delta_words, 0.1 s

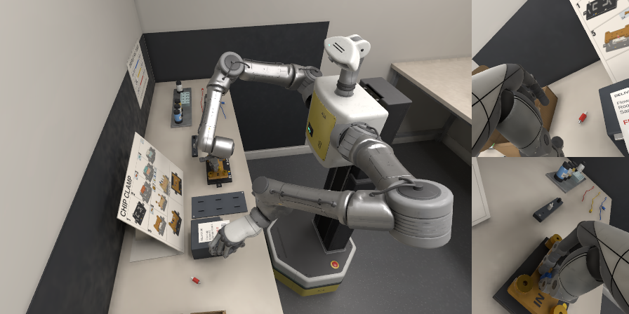R -115 835 847, -2 100 0, -31 -1 95, 3, tips 17 40 134, 26 60 135, 7 58 136, -11 46 62. L -51 749 396, -30 94 -16, 83 34 45, 34, tips 14 -16 125, 16 -86 127, 7 -47 80, -11 -43 71. Base. Camera 891, -2 67 74, 100 2 0

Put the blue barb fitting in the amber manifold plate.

R right 0 open 1t500499500i500501500m500501500r500500500 L right 0 tipaway 0 open 1t500501500i500500500m500500500r500500500
